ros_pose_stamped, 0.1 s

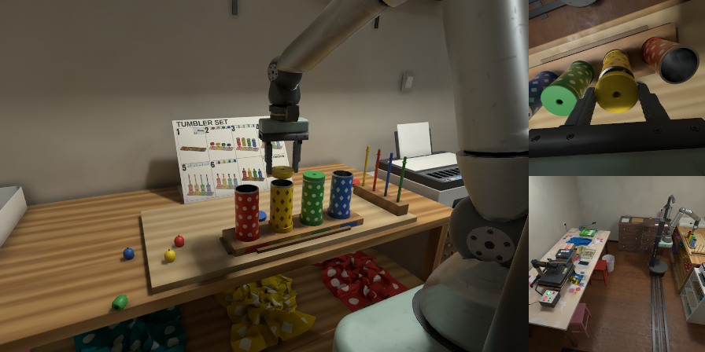R 457 115 203, 0 0 -100, 20 98 0, 56. Base. Camera -148 447 419, 86 -40 -33, -42 -91 1
pose: {position: {x: 0.4567, y: 0.1152, z: 0.2031}, orientation: {x: 0.102, y: 0.995, z: -0.001, w: 0.002}}
gripper: {position: 0.0563}
base: {forward: 0.0000, left: 0.0000, turn_left: 0.000}

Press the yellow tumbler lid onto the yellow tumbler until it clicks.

pose: {position: {x: 0.4577, y: 0.1154, z: 0.1921}, orientation: {x: 0.102, y: 0.995, z: -0.001, w: 0.002}}
gripper: {position: 0.0464}
base: {forward: 0.0000, left: 0.0001, turn_left: 0.000}
